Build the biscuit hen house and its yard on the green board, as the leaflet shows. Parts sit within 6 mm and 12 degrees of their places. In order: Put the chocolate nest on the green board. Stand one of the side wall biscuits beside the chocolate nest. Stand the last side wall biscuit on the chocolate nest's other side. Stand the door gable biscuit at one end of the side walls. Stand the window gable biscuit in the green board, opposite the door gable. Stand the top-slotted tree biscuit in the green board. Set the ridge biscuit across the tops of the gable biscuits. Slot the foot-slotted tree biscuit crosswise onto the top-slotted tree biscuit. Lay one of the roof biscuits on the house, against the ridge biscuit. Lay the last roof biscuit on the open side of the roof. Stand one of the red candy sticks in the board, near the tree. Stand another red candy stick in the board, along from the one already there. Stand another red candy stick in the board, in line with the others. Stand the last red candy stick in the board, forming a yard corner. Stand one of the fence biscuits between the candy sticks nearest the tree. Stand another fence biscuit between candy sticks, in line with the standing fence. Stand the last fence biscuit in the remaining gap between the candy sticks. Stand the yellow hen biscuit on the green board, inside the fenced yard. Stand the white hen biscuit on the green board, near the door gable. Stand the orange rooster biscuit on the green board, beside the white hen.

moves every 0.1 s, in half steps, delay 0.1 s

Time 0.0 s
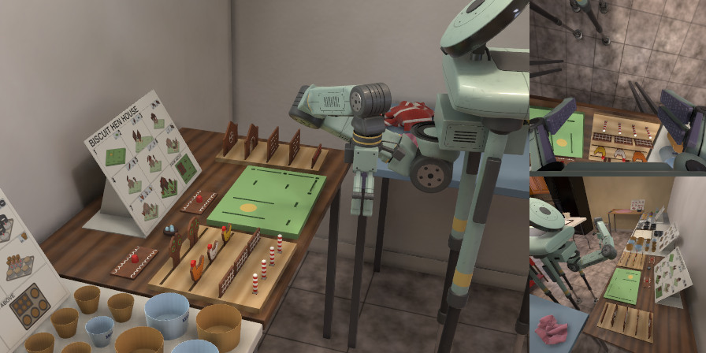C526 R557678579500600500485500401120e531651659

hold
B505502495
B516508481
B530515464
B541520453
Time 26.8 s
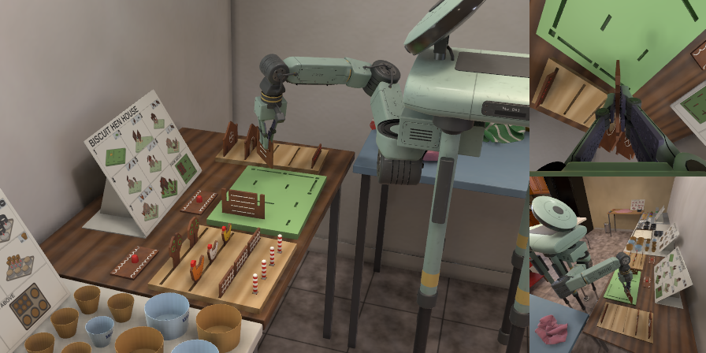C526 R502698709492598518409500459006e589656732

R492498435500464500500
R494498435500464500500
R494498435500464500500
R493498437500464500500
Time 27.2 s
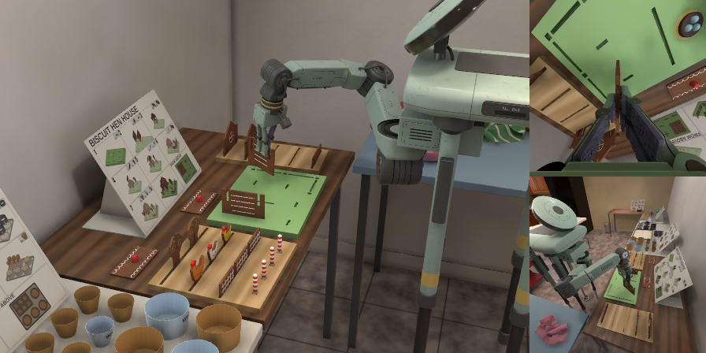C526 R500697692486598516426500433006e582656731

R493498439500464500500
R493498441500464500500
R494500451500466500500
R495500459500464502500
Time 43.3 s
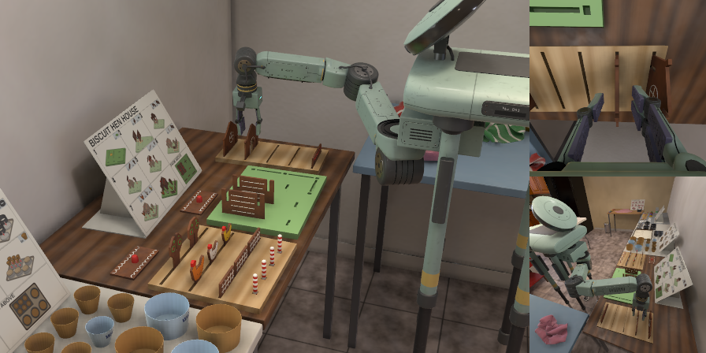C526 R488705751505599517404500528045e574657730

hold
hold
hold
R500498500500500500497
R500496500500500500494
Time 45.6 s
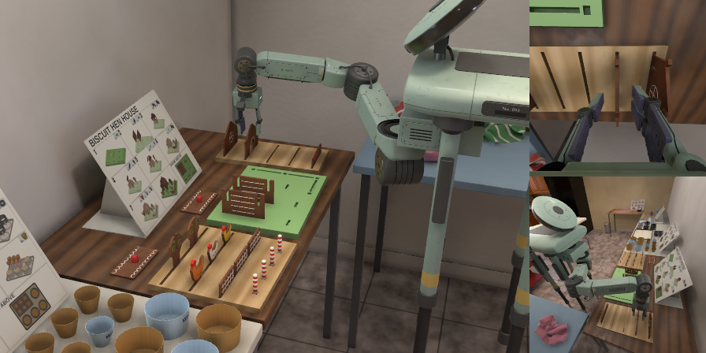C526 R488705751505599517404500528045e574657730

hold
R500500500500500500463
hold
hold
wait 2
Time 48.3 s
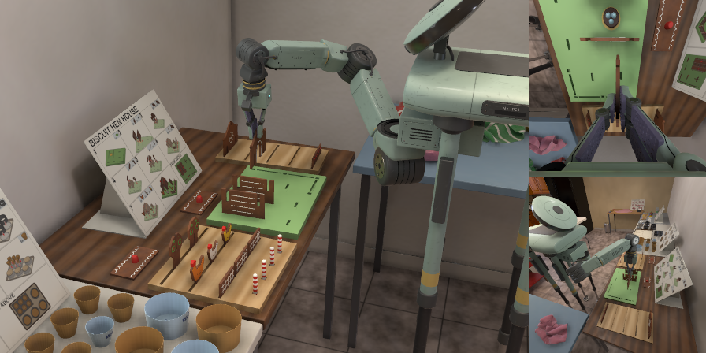C526 R495680683504598517404499529006e568640721

R511480393e443498473
R510484394e448486466
R512494397e439498467
R511506405e441506469
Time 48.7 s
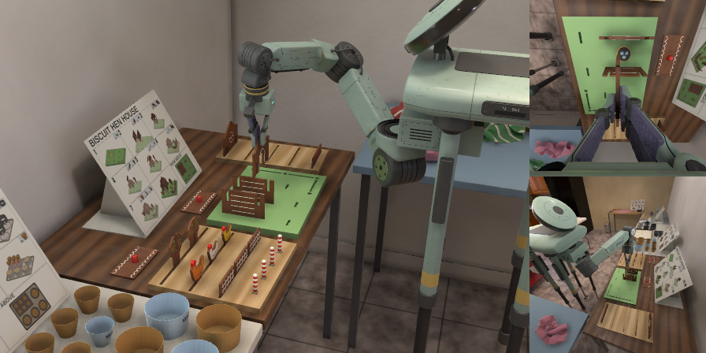C526 R498676657504598517404499529006e553637712

R505526438498502500500e462506481
R504536468
R501524490
R500510498
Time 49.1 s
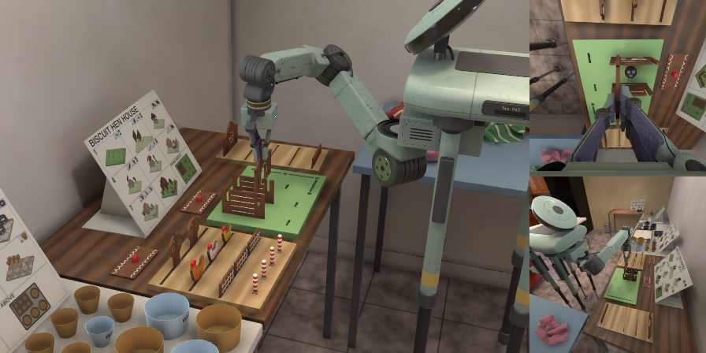C526 R498681648504598517405499530006e548638710

hold
hold
R502502500500500498500
R502504500
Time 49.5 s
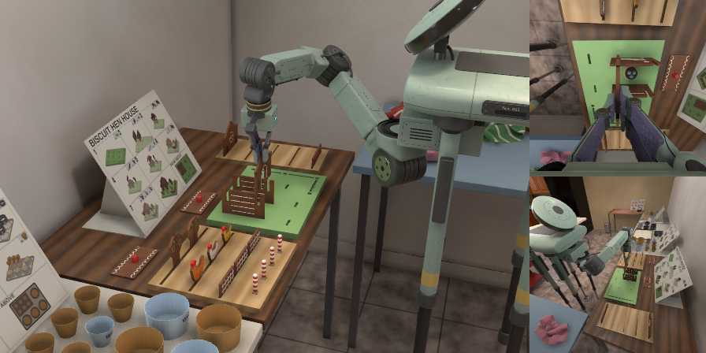C526 R499682648505599516405500530006e548639710

R502504500
R500506500
R500518500
R500532500
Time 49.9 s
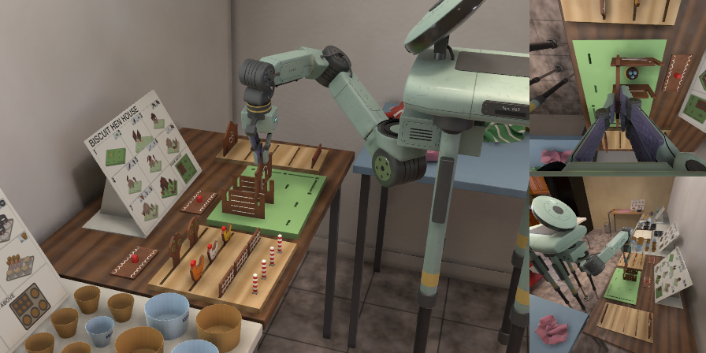C526 R499684648505598517405500530006e547639710

R500538500
R500536500
R500526500
R500512500
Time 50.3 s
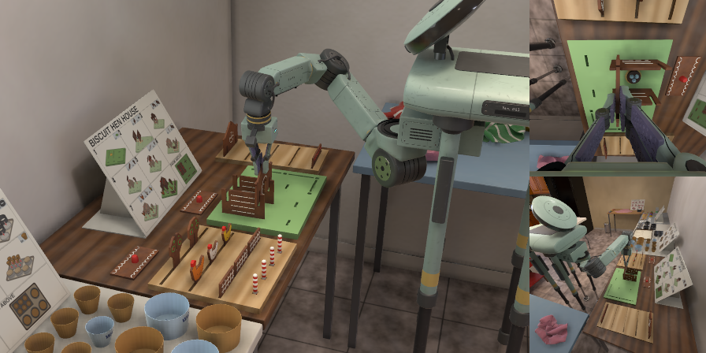C526 R499691648505598517405500530006e546642712

hold
R500500500
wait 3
R500502500
R500504500
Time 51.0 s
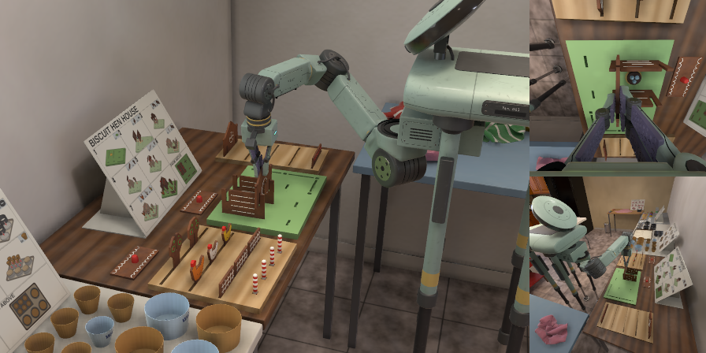C526 R499692648505598517405500530006e546642712

R500506500
R500506500
R500508500
R500514500
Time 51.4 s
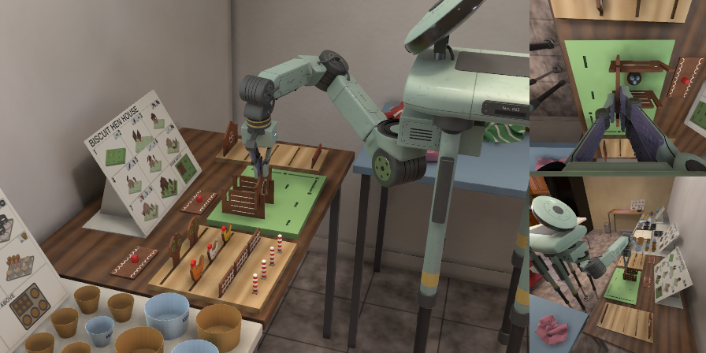C526 R499693648505598517405500530006e546643712

R500520500
R500524500
R500524500
R500524500
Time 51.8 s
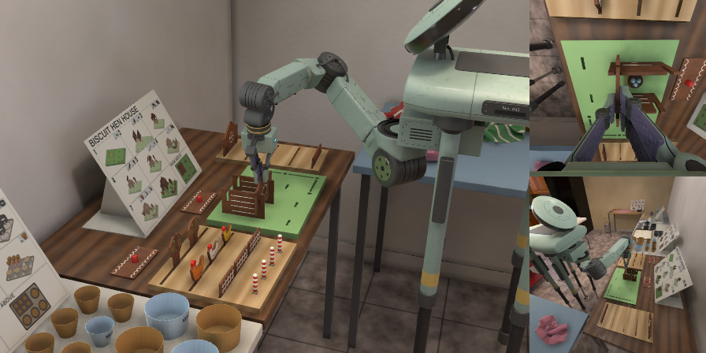C526 R499698648505598517405500530006e546645713

R500524500
R500516500
R500508500
hold
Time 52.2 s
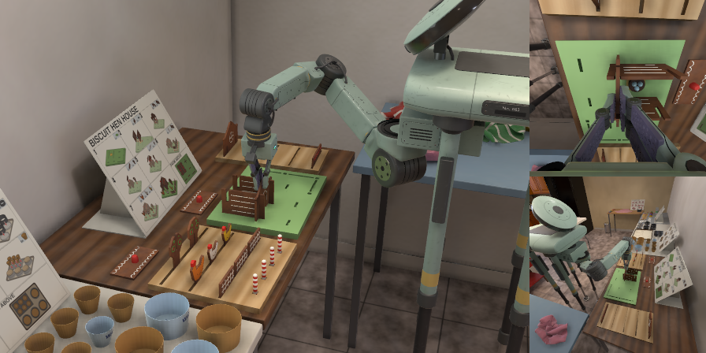C526 R499702648505598517405500530006e545646713

hold
R500502500500500498504
hold
hold
hold
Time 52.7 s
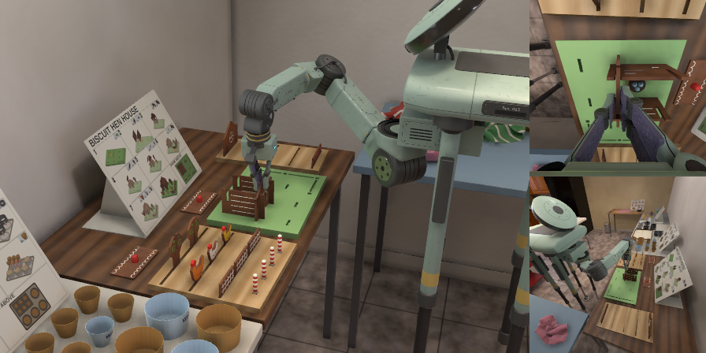C526 R499702648506598517405501530010e545646713

hold
hold
R500476500500500500503
R500450502500500500506
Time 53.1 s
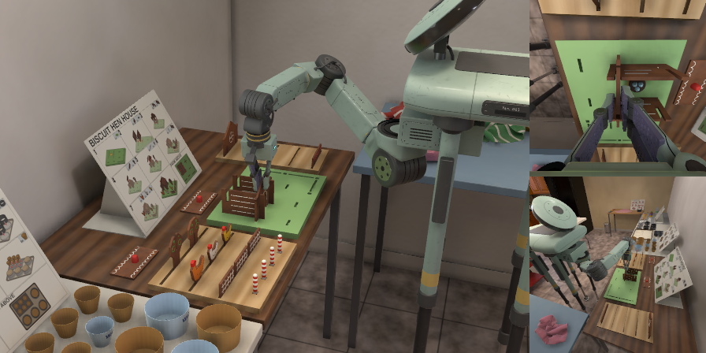C526 R499702648506598517405501530010e545646713

R499424510
R495414522500498500503
R489422545
R480434570500500500503
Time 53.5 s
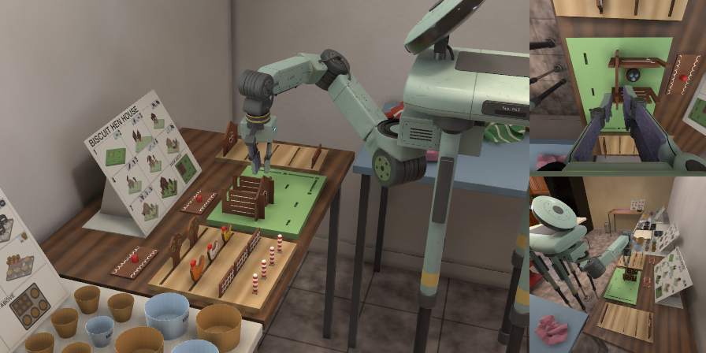C526 R498685651506598516404501529019e549641712

R476456588
R474472600500500500523
R474484600
R472488599
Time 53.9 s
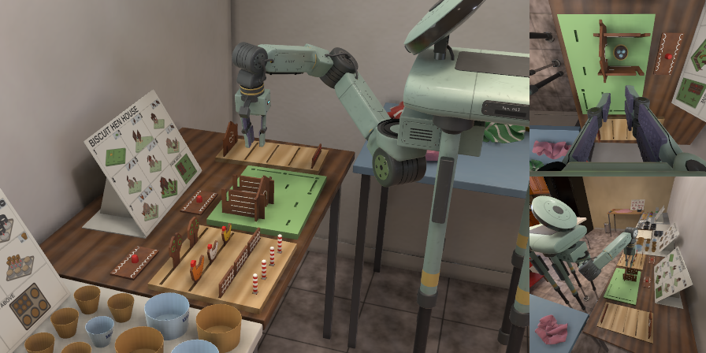C526 R494677668506599516404501529025e554643717

R472490601
R472494601e521506512
R472496603e519504510
R472500603e513506508
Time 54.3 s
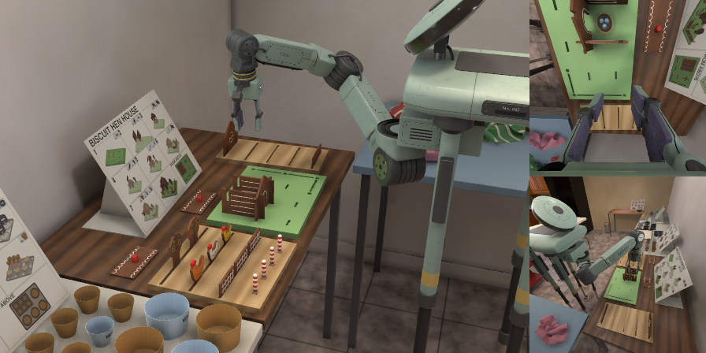C526 R487674693506599515404501529045e560646721

R472504601502498502500
R472506603
R472508601
R472510601
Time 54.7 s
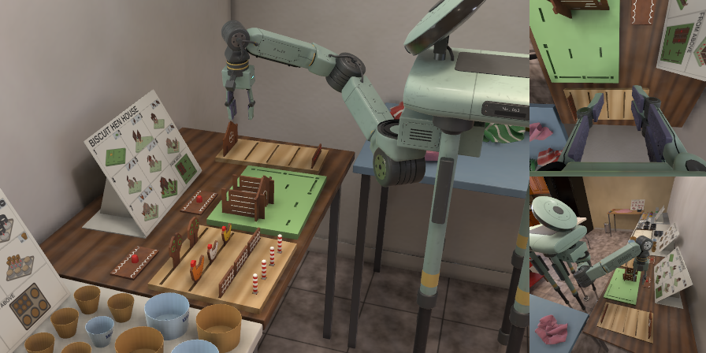C526 R481675715505599515404501529045e560648722

R472514599
R472518603504498500500
R470524599
R471530595
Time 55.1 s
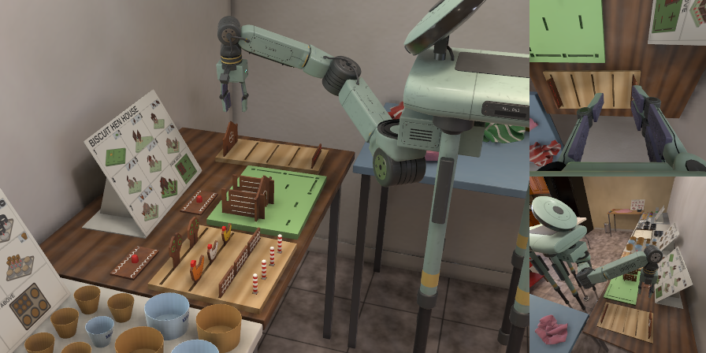C526 R476678737506599516404501528045e555651722

R476544586
R479560574
R484564548
R489556523
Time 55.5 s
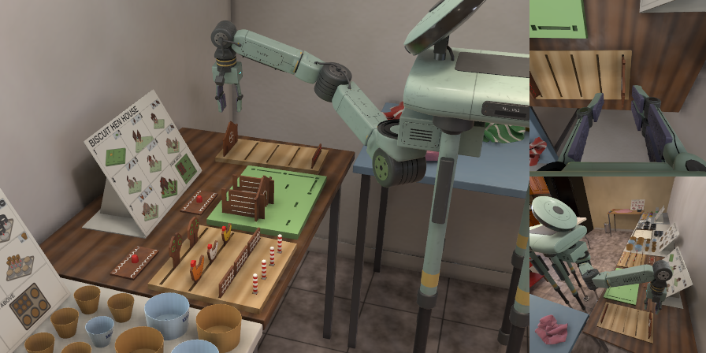C526 R472686753506599516404501528045e551656721

R495534507
hold
hold
hold
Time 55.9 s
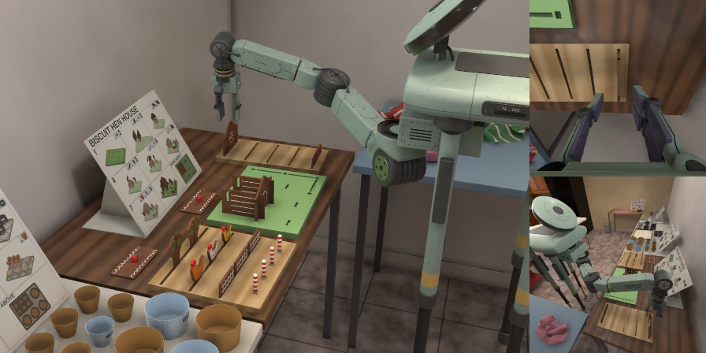C526 R470694756505598517404500528045e551659723

R498514500500500502497
R498526500500500502494
R498532500500500500500
R498532500500500500497
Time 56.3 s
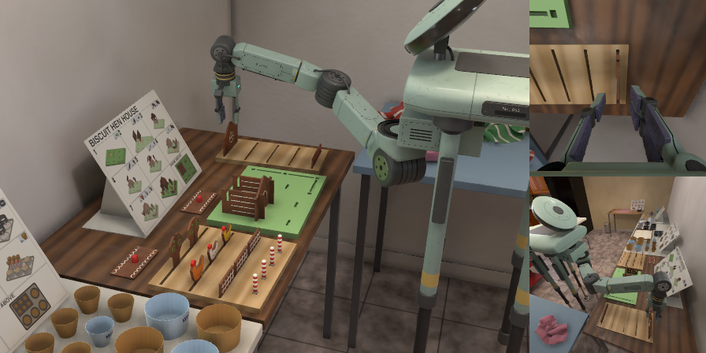C526 R470698756504598517404499528039e552661724

R498530500
R498526500500500500497
R498520500
R500514500
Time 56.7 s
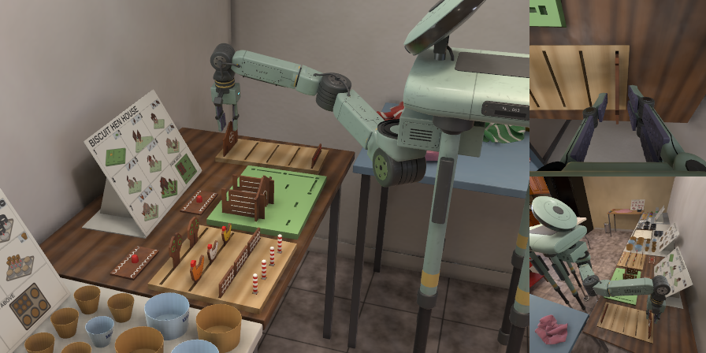C526 R470704756504598517404500528033e553664725

R500508500
hold
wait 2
R500498500500500500503
R500498500500500500506
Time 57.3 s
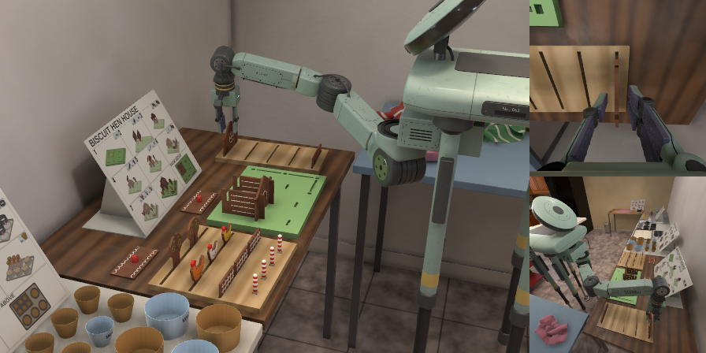C526 R470705756504598517404499528033e553665726

R500498500
R500498500500500500505
hold
R500500500500500500503
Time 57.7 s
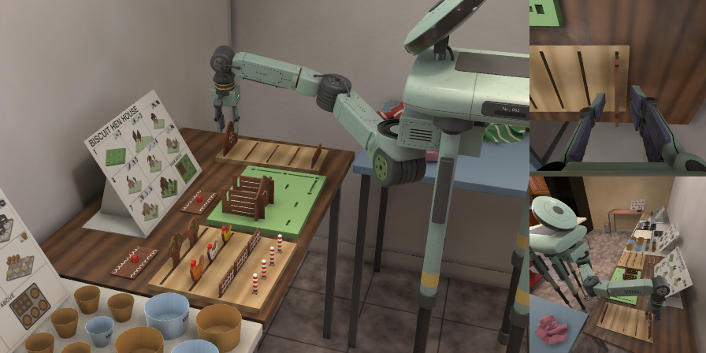C526 R470705756504598517404499528042e553664726

R500502500
hold
R500502500
hold
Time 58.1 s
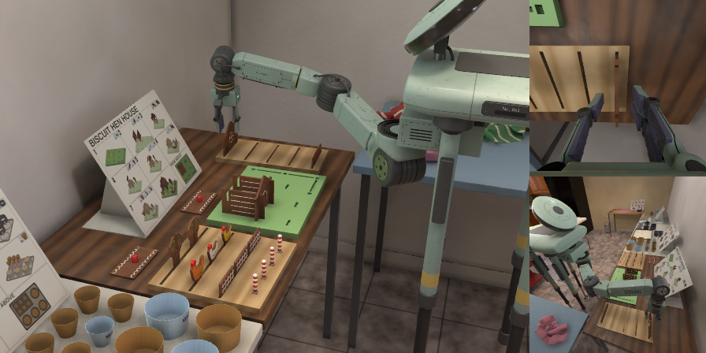C526 R470705756504598517404499528045e553665726

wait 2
R500500500500500500497
R500498500500500500494
hold
R500498500500500500497
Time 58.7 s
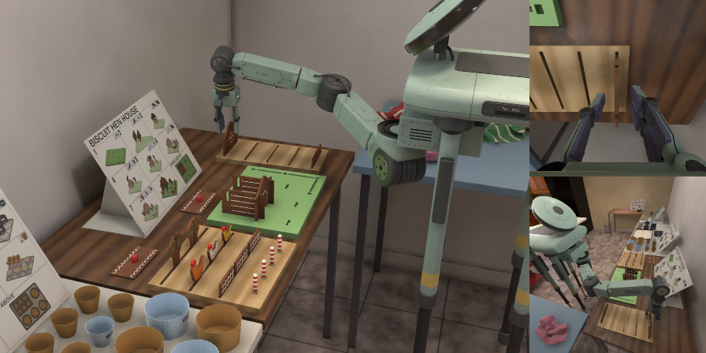C526 R470705756504598517404499528039e553665726

hold
R500500500500500500497
R500502500
hold
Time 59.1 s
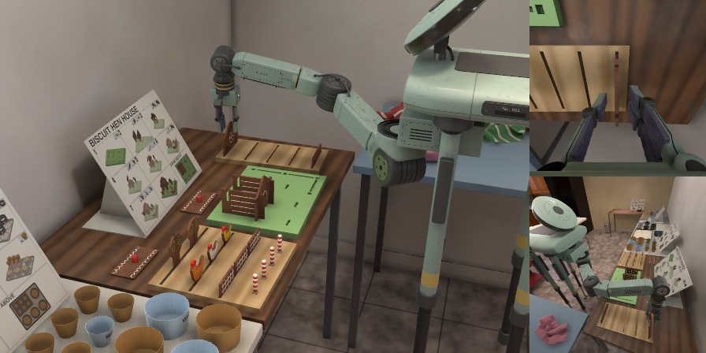C526 R470705756504598517404499528033e553665726

hold
hold
R500500500500500500475
hold
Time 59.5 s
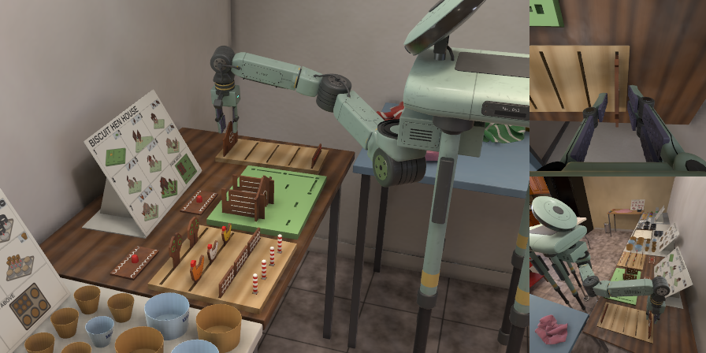C526 R470705756504598517404499528030e553665726

hold
hold
hold
hold
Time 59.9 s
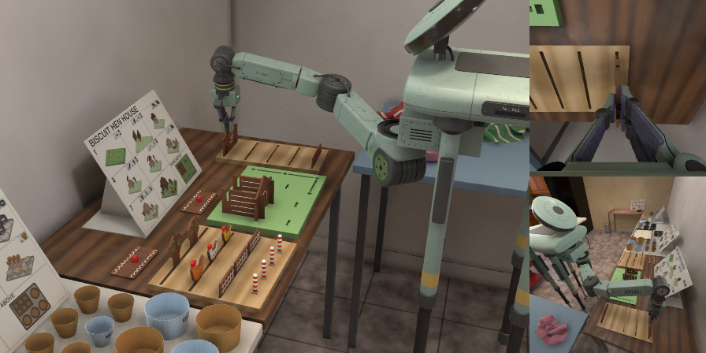C526 R470705756504598517404499528006e553665726

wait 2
R500480500
R501458492
R502442464
R504442434
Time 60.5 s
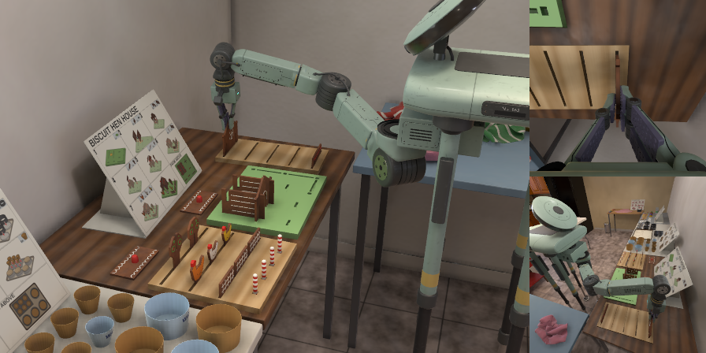C526 R470699755504598517404499528006e553661724

R506454412
R510464400
R510472396
R508476396
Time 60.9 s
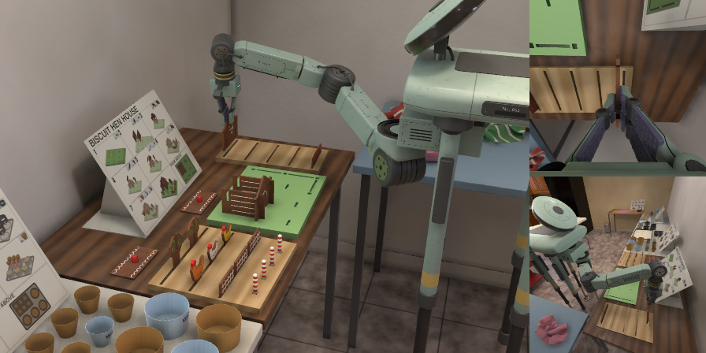C526 R471690735504598518404499528006e555655724

R506478394e491488491
R509478392498502498500e485490488
R508478394
R508478394
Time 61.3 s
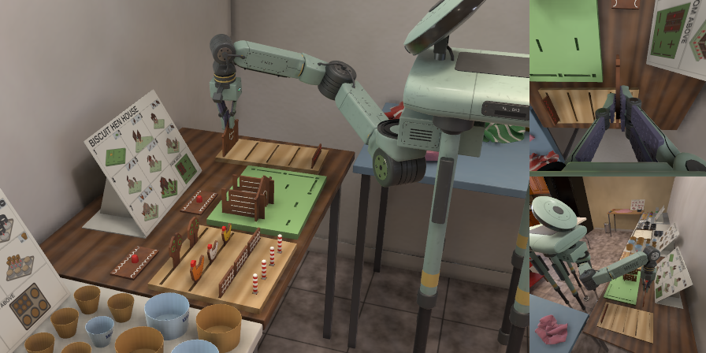C526 R473685713505598518404499529006e553652721

R507478390
R508478394
R508478396
R508478396
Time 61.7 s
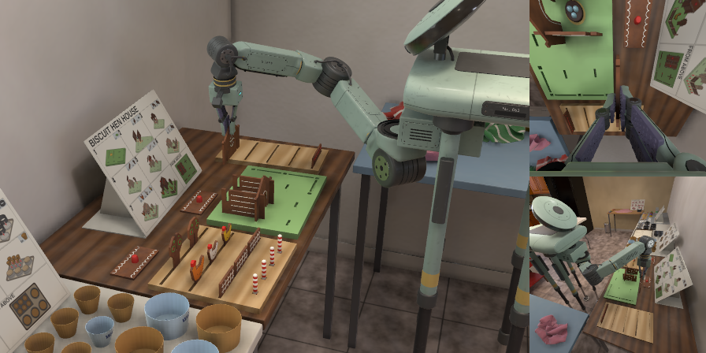C526 R474680689505598518404499529006e548648716

R509478392498502500500
R509482392
R508494400
R507508406
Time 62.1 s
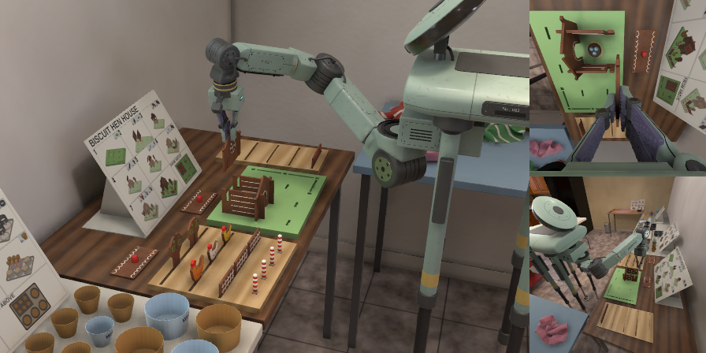C526 R476676667505598517404500530006e540643708

R504526434
R502534468
R501524492
hold
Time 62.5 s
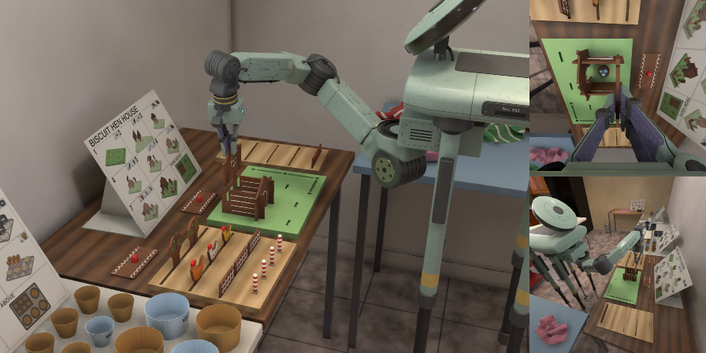C526 R477681655505598517404500530006e537644705

hold
hold
R500502500
R500504500500500498500
R500504500
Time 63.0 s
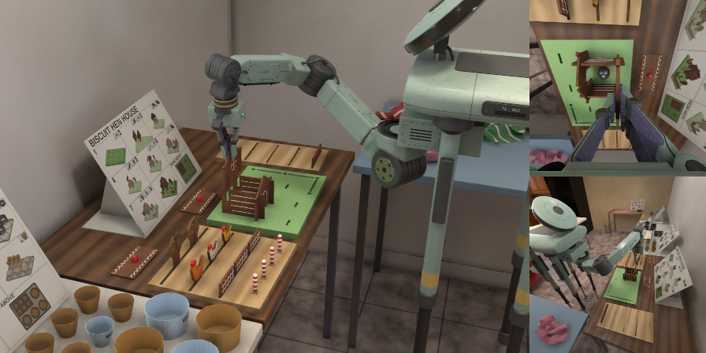C526 R477682655505598517404500530006e537645705

R500506500
R502518500
R502532500
R500540500
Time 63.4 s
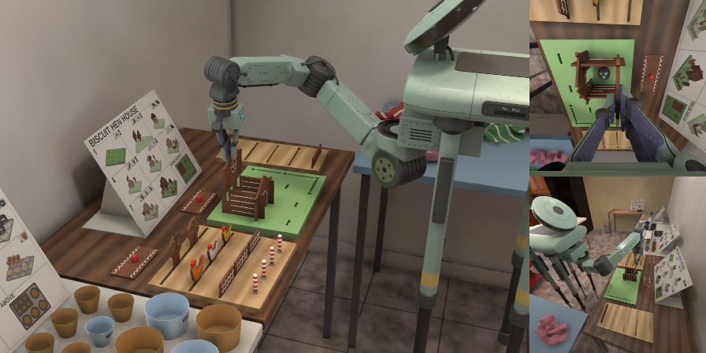C526 R477684655506598517404501530006e536646706

R498536500
R500524500
R500512500
R500504500
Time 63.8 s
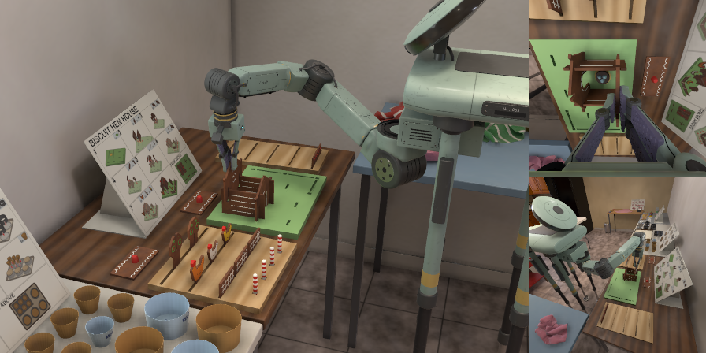C526 R477692655506598517404501530006e536649707

hold
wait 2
R500502500
R500504500
R500506500
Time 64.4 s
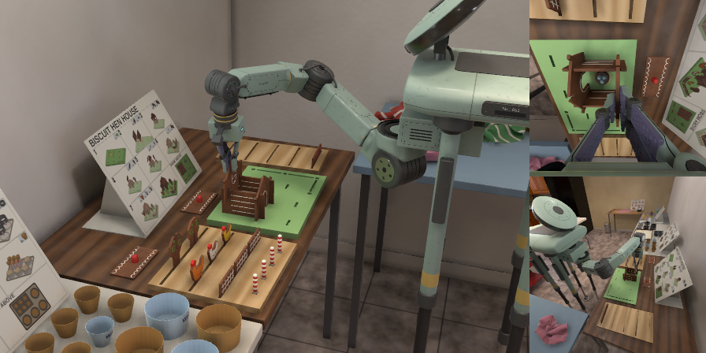C526 R477692655506598517404501530006e536649708

R500506500
R500508500
R500516500
R500522500
